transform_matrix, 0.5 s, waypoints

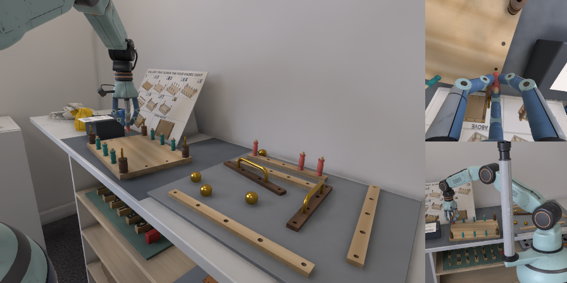R 441 475 78, 0 0 -100, 36 93 -1, 9, tips 0 -12 146, 10 6 146, -12 6 146. Base. Camera 33 -362 284, 69 66 -30, 70 -71 3
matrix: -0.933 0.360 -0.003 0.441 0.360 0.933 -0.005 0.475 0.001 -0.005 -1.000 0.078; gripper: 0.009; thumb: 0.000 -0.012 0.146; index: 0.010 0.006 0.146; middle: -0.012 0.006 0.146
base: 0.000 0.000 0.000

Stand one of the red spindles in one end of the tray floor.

matrix: -0.933 0.360 -0.001 0.441 0.360 0.933 0.000 0.475 0.001 0.000 -1.000 0.064; gripper: 0.000; thumb: 0.000 -0.002 0.141; index: -0.004 -0.001 0.138; middle: 0.000 -0.002 0.138
